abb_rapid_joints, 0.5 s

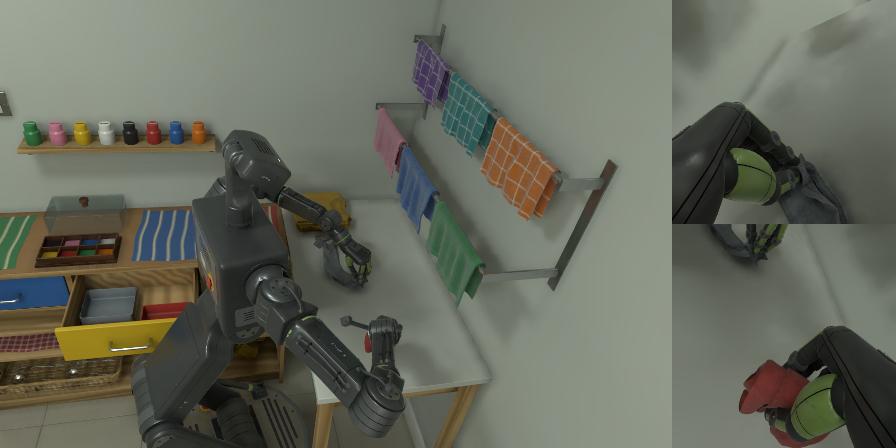R joints 81 76 -108 131 54 -31 23, 368 -204 246, 6 6 -100, 70 71 8, 14, tips 14 26 125, 22 54 126, 4 56 126, -13 49 122, -28 50 109. L joints 53 50 -75 106 70 -32 -8, 463 87 215, 12 -21 -97, -50 83 -24, 0, tips 15 -38 125, 22 -52 126, 3 -50 126, -13 -47 122, -27 -49 110. Torso joints 426. Base. Camera -252 -944 1383, 40 69 -60, 90 -43 10
T_ROB_R: MoveAbsJ [81.2,76.5,-108.3,130.8,53.9,-31.4,23.2], vmax, fine, tool0;
T_ROB_R: g_MoveTo 14.2;
T_ROB_R: Set_thumb [13.6,25.6,124.7];
T_ROB_R: Set_index [21.5,54.0,126.1];
T_ROB_R: Set_middle [3.7,55.8,125.6];
T_ROB_R: Set_ring [-12.9,48.9,122.3];
T_ROB_R: Set_little [-27.8,49.6,109.2];
T_ROB_L: MoveAbsJ [52.8,49.8,-74.9,106.4,69.8,-32.5,-7.9], vmax, fine, tool0;
T_ROB_L: g_MoveTo 0.0;
T_ROB_L: Set_thumb [14.7,-37.9,124.6];
T_ROB_L: Set_index [22.0,-51.6,126.1];
T_ROB_L: Set_middle [3.0,-50.3,126.0];
T_ROB_L: Set_ring [-12.7,-47.4,121.8];
T_ROB_L: Set_little [-27.1,-49.3,109.6];
Set_torso [426.0];
Set_base [0.0,0.0,0.0];

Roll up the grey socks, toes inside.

T_ROB_R: MoveAbsJ [81.2,76.5,-108.3,130.8,53.8,-31.4,23.3], vmax, fine, tool0;
T_ROB_R: g_MoveTo 0.2;
T_ROB_R: Set_thumb [14.9,29.7,123.7];
T_ROB_R: Set_index [21.1,52.0,125.5];
T_ROB_R: Set_middle [3.8,54.2,124.9];
T_ROB_R: Set_ring [-12.4,48.5,121.2];
T_ROB_R: Set_little [-27.6,50.5,109.2];
T_ROB_L: MoveAbsJ [52.7,49.7,-74.9,106.4,69.5,-32.5,-7.6], vmax, fine, tool0;
T_ROB_L: Set_thumb [17.4,-60.8,115.6];
T_ROB_L: Set_index [19.8,-36.6,119.8];
T_ROB_L: Set_middle [4.2,-43.3,122.5];
T_ROB_L: Set_ring [-12.7,-47.3,121.8];
Set_base [-0.1,-0.1,0.0];
